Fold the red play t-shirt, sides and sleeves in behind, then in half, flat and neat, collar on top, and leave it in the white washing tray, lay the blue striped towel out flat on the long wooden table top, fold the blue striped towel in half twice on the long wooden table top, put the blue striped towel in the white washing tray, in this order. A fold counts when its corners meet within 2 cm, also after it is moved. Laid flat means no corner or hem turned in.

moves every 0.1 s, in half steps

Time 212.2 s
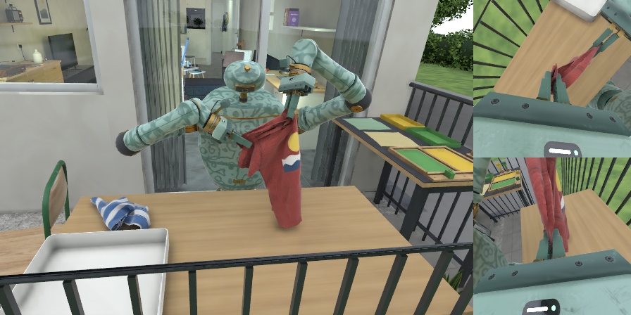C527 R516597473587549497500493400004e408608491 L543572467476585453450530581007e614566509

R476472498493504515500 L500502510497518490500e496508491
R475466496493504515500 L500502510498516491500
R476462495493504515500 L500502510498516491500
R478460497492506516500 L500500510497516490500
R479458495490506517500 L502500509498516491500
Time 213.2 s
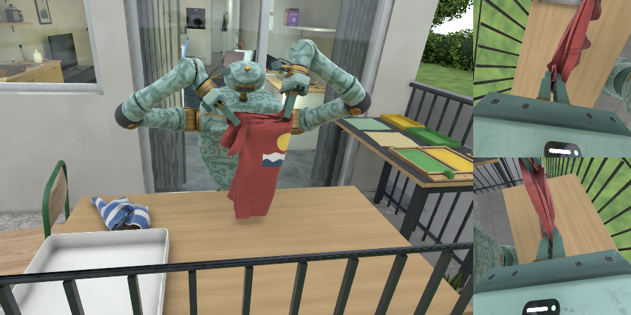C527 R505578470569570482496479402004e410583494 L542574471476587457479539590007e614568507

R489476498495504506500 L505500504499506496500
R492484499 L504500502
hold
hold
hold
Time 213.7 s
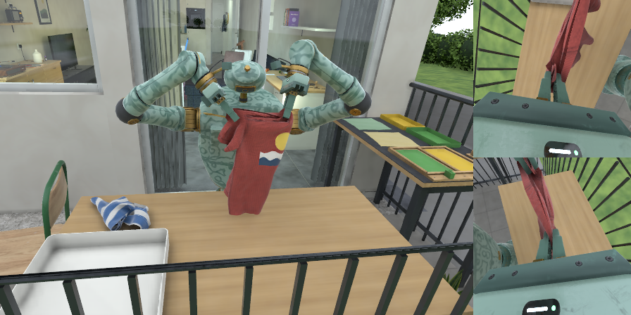C527 R504576470567571479495477403004e411580495 L542574471475587457482539590007e614568506

hold
hold
hold
hold
hold
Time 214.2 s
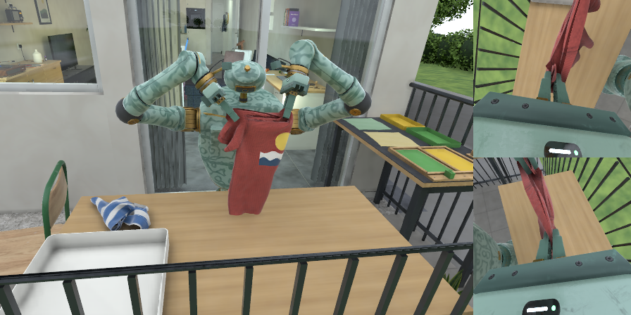C527 R504576470567571479495477403004e411580495 L542574471475587457482539590007e614568506

hold
hold
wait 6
R492502516501500502500 L500504517502500496500
R486506532502500503500 L496508535502502496500
R482506550505500504500 L489512553502502496500
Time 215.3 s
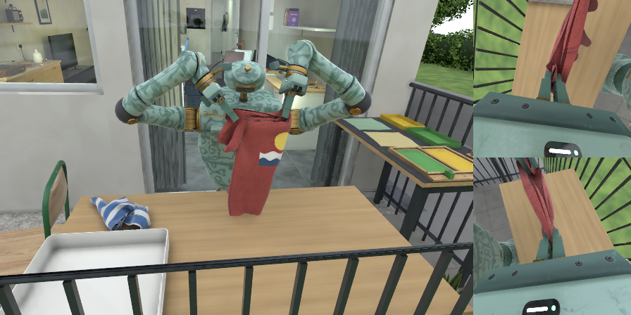C527 R504577473566572480496477403004e410580495 L541575474475587458483539591007e614567507

R482510560505498504500 L487514559502502496500
R481514561506498505500 L485518561502504496500
R481516559506498505500 L484520559504504495500
R483518547506498505500 L486522548505504496500
R486522532506498505500 L489524533505504496500
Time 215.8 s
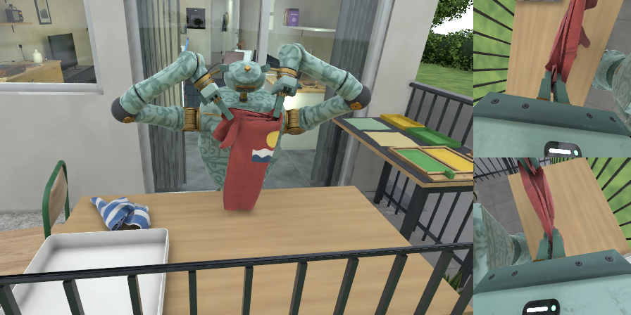C527 R499581487563576485498482402004e406580498 L536580489476588460487538592007e614564510

R491532514506498505500 L493532515508504497500e498514487
R493540500504500505500 L497540502508504497500e499526478
R495548489504500505500 L498550491509504498500e499534476
R497556485504500505500 L499558486510504497500
R497560482502500503500 L501562482510504497500
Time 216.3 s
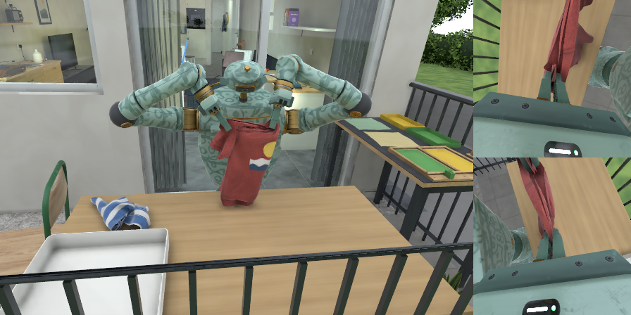C527 R498592487559580488499486401004e404585498 L534591489475591467491532594007e614571505

R495562479502500503500 L502562479510504497500
R495560474502498506500 L501560474510502497500
R498560470502498506500 L500560470512502499500
R497560462502500506500 L502560462512502499500
R497560455504500505500 L501560454512502499500
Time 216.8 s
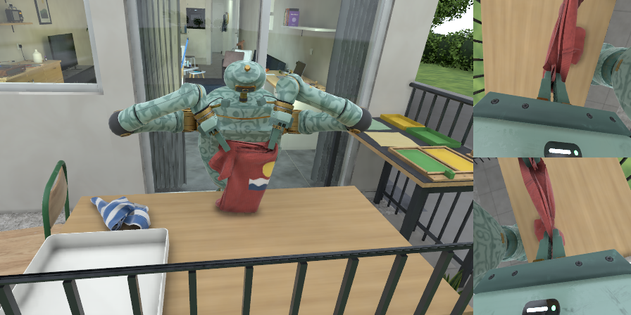C527 R498608479555583491501488401004e403593496 L534607481475594477493522597007e614584499

R498560450502500506500 L502560449512502499500
R497562445501500504500 L503562443510500500500
R497562442501500504500 L503562440509500498500e489560481
R498562440501500504500 L504562438509500498500e484560482
R498560440501500504500 L504560438509500498500
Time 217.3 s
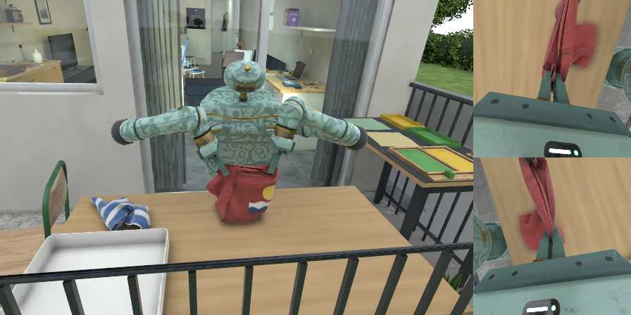C527 R498623466552585493502491400004e405600493 L534621467474595485494514599007e612599494

R499560438501500504500 L505560436507500500500
R499558441 L505558439504500499500
R500558446 L506556441
R499558448 L506554444500500497500
R499558448 L506554444
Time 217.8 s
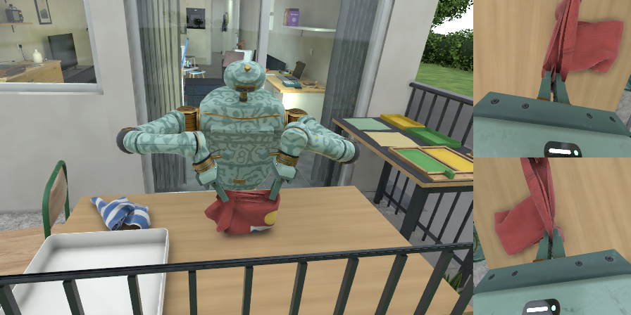C527 R498639449550586494502492400004e410607490 L534638449474596491495508600007e606611490

R499558448 L506556444
R499556448 L506556444
R499556451 L506554444
R499556451498500501500 L506552444
R498554454 L507550448
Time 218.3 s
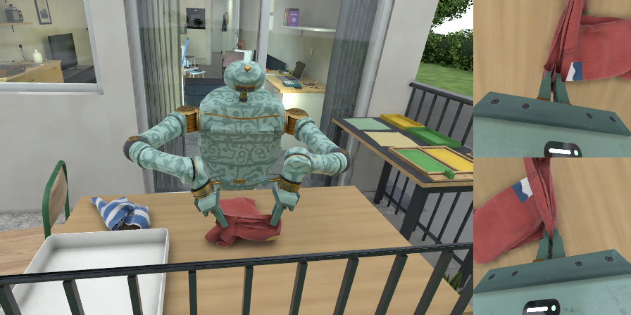C527 R499654435550586494502492400004e417613486 L535652434474596491495508600007e599620488

R500548456 L506548451
R499542461 L506542454
R498538464 L506540458
R498534467 L507536462
R500528470 L508534464
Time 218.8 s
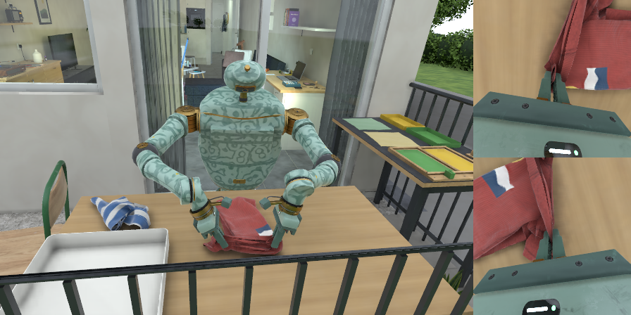C527 R499665425550586494502492400004e425618484 L535664423474596491495508600007e590624487

R500524473 L508532467
R498522477 L506528471
R497518480 L507522475
R497514485 L506518481
R497508492 L506510488
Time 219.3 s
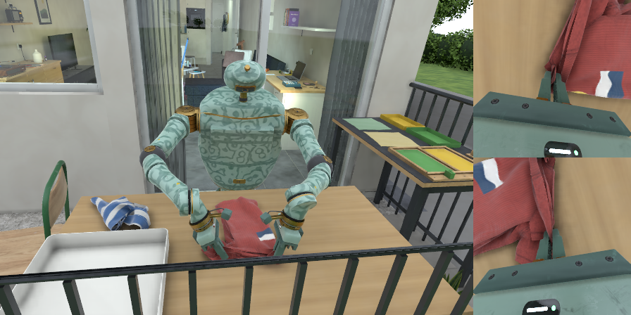C527 R499670419551586494502491400004e431620482 L535670415474596491495508600007e582624485

hold
R497504500
hold
hold
R497504500501500502510 L507504500499500498508
hold
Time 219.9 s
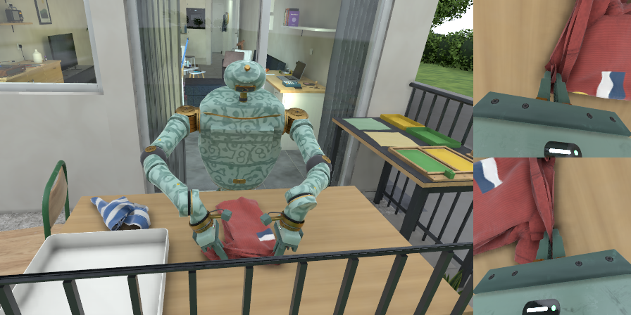C527 R499670418551586494502491400004e432620482 L535670415474596490495509599008e582624485

hold
hold
R501504502500500500516 L502500499500500497515
hold
L501502502500500500500
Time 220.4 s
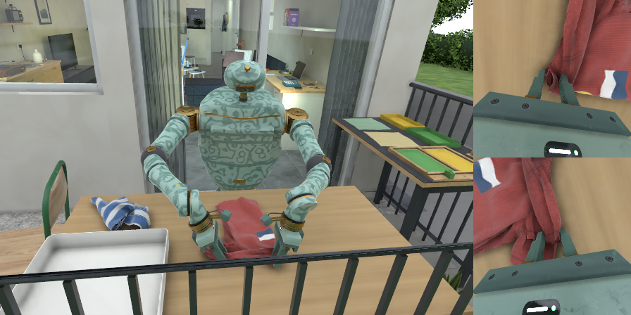C527 R499670418550586494502492400030e432620482 L536671415475596490495509600030e581624485

L501502502
R502504503
hold
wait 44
R500500503 L501498502
R497492502 L501488502
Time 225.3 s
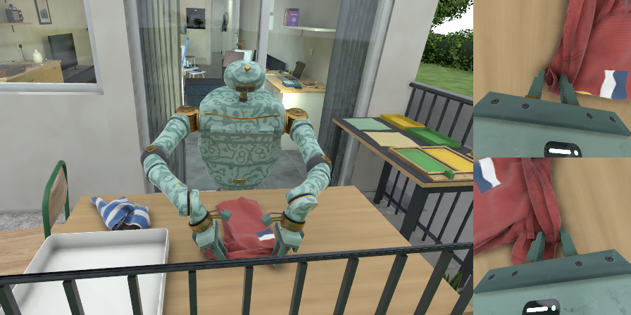C527 R499670418550586494502492400030e432619482 L536671415474596490495509600030e582624485

R490478503498500501500 L504474502
R482460503500500503500 L505456504
R478448504500500503500 L505444506
R475446506500500503500 L503442508
R470452507499500506505 L500450510500500500505
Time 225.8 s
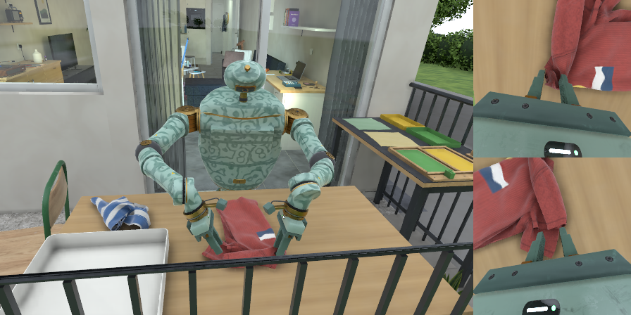C527 R494660419548587493502491400030e427614482 L537660416474596490495509599030e584620485

R467458512500500507500 L493454515500500497500
R461462518500500507506 L488462524500500497505
R454462529500500510500 L478462534501500494500
R450464534500500510505 L471466541500500493505
R452466536500500510500 L466468545500500493500
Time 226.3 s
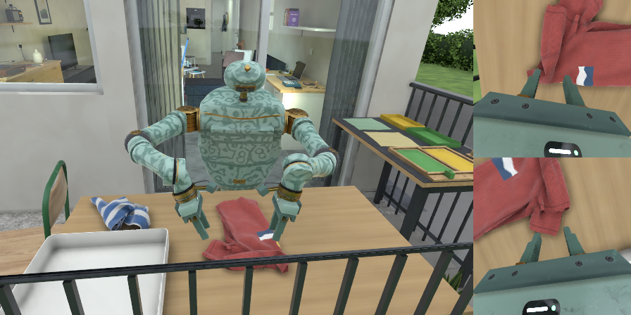C527 R483649424541591493502491400045e417606486 L533649422478597490495509599045e587616484

R453470534501500512505 L468472544502500493505
R462476530502500509500 L474476536502500493500
R474482522500500507500 L482482526
R487490512 L489492513
L496498505500500500500
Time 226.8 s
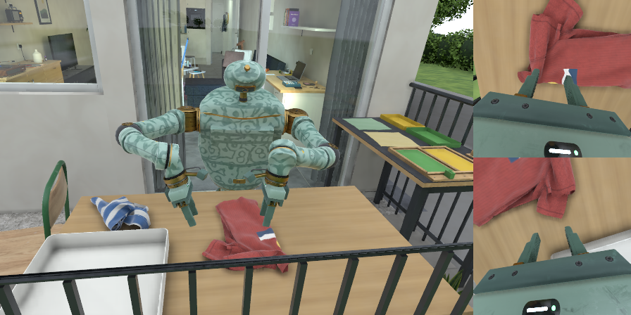C527 R474644431534594492503491400050e409601490 L527644430483598490495509599050e586612484

hold
hold
hold
L492506493501494504500
L481514484500488507500
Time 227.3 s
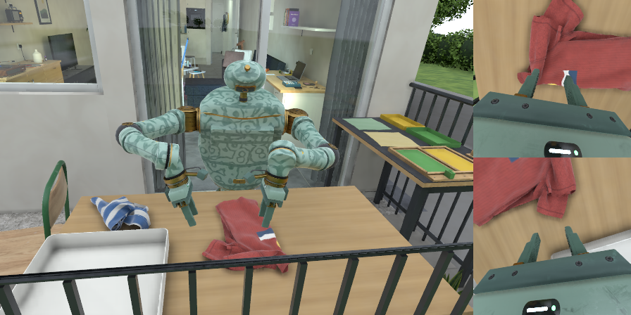C527 R474644431534594493503491400050e410601490 L526645429481598490492508599050e586612484

L472522479499482513500
L467528475499478516497
L463532470497476517500
L459532468499474518500
L458532466499474518500
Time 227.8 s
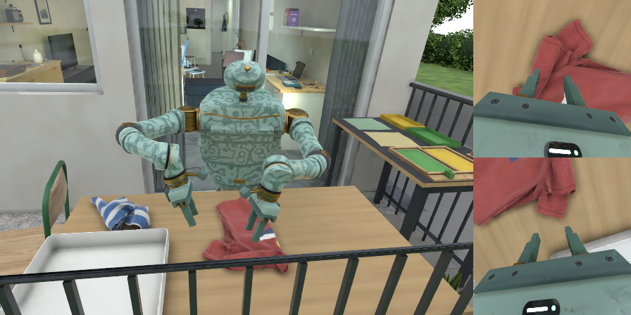C527 R474644431534594493503491400050e410601490 L517652422471595486473506596047e579618484

L461534467499474518500
L462530468497474520500
L467526472497478517497
L473522477498482514497
L478516484497486510500
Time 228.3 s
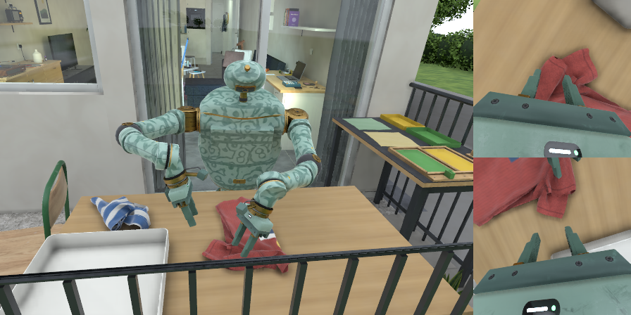C527 R474644431534594493503491400050e410601490 L508660415461589478453501588044e572623484

L490508490499492506500
hold
hold
hold
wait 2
L497506500
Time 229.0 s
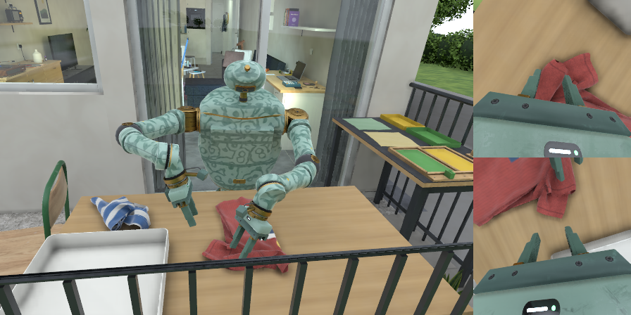C527 R474644431534594493503491400050e410601490 L506662413459588477450500586044e571624484

L496516498
L494524495
L494528495
L494528495
L494526495
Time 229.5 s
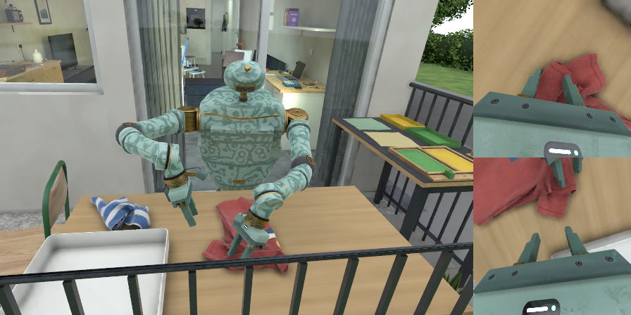C527 R474644431534594493503491400050e410601490 L505669411459588477450500587044e567625485

L495520496
L496514498
hold
hold
hold
L500500500500500500490
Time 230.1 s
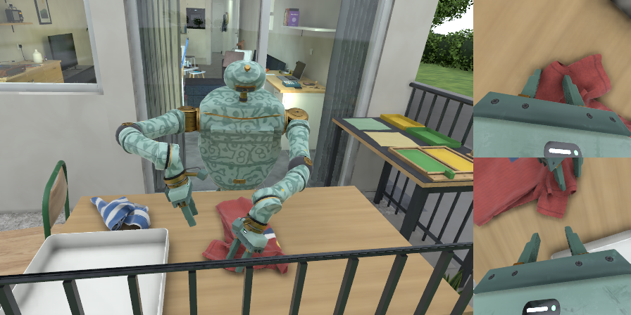C527 R474644431534594493503491400050e410601490 L504672411459588477450500587044e565626485

L500500500500500500490
L500498500499500498490
L501498502
L500498503500500500490
L501500502500498500490
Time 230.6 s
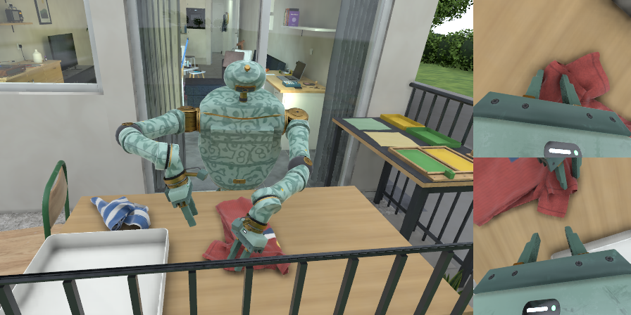C527 R474644431534594493503491400050e410601490 L504672411460588476450500587034e565626485

hold
L500500500500500500503
hold
L498498501498500501490
hold
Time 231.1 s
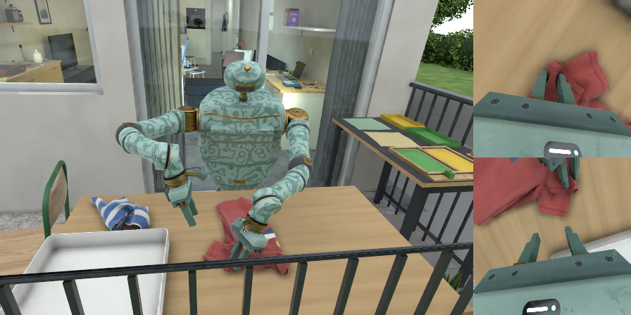C527 R474644431534594493503491400050e410601490 L504672411460588476449500586022e565626485

L501500502500500500500
hold
L501498502500500500492
hold
hold
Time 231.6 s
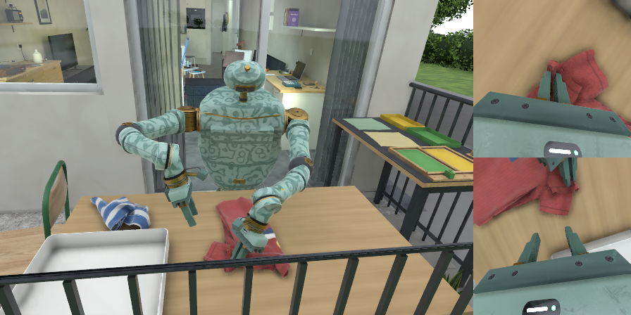C527 R474644431534594493503491400050e410601490 L504672411459588476449500586008e565626485

hold
L498500501500500500495
hold
hold
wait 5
L506484501502502499500
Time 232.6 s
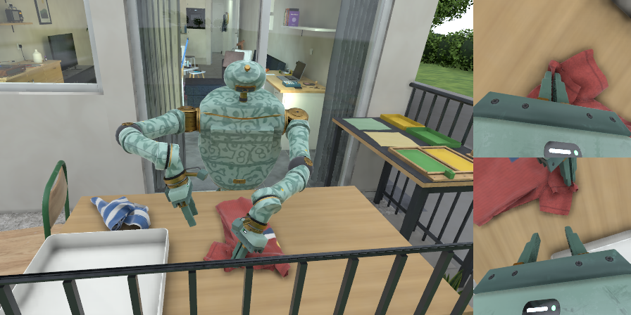C527 R474644431534594493503491400050e410601490 L504672411459588476449500586005e565626485

L511468505500506497500
L515454507502508496500
L519446509502510496500
L522444509504512495500
L526446508504512495500
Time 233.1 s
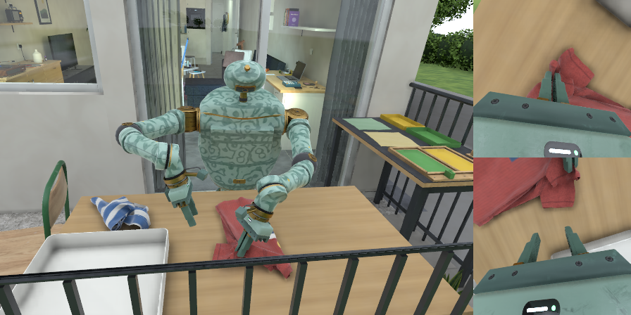C527 R474644431534594493503491400050e410601490 L508660412461590481456500590005e568621484

L530452510504512495500
L538456512501514494500
L548458514502516493500
L555456517502516493500
L555460517502516493500
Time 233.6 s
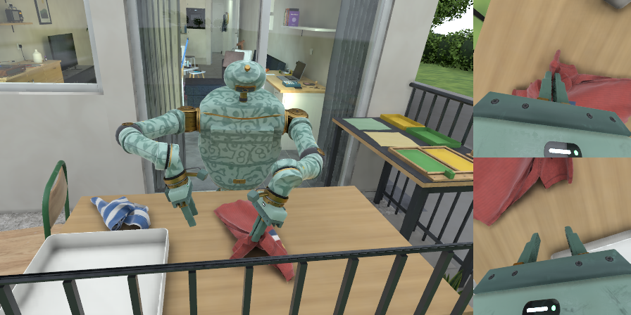C527 R474644431534594493503491400050e410601490 L519648415464592487468501595005e575616483

L553464515502516493500
L545470514504514495500
L535478511502510496500
L519486506
hold
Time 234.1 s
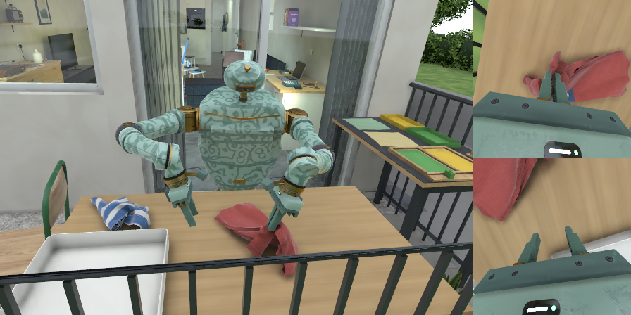C527 R474644431534594493503491400050e410601490 L530642418466594492478500598005e581612483

hold
hold
L500498503500502500500
hold
hold
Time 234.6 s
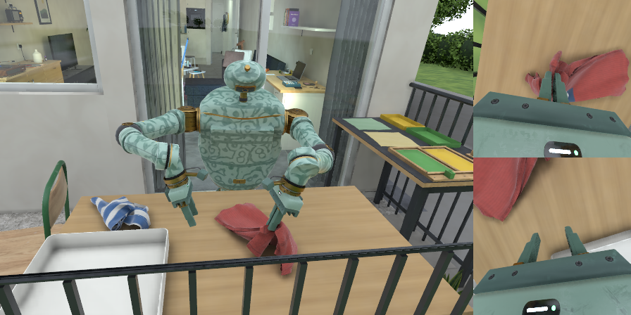C527 R474644431534594493503491400050e410601490 L530642418466594493479500598005e581612483

hold
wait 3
R510502497502500493500
R524506495502500486503
R534512492502500479500 L500500500
R540512490504498475500
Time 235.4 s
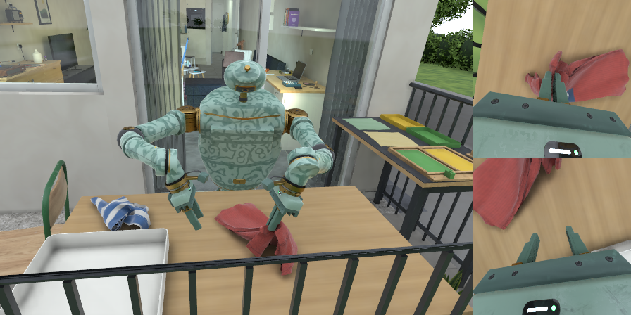C527 R480646429545589495502493400053e411605489 L530642418466594493479500598005e581612483

R545514490504498472500
R551514488505498469500
R552514487504498468500
R554514485504498468504
R552514487504500468500
